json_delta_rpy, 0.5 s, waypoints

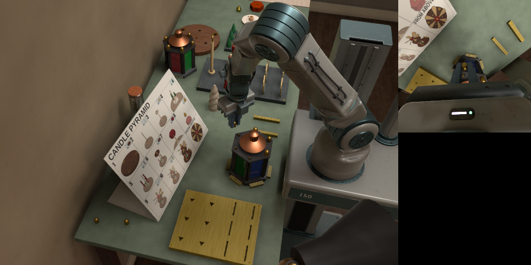R -53 -316 160, 0 0 -100, -72 69 0, 13. Base. Camera 838 -208 1145, -63 -16 -76, -24 97 0

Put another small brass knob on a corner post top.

{"arm": {"position": {"x": 30.3, "y": 25.0, "z": 12.2}, "rotation": {"roll": 0.1, "pitch": -0.1, "yaw": 8.2}, "grip": 0.00}}
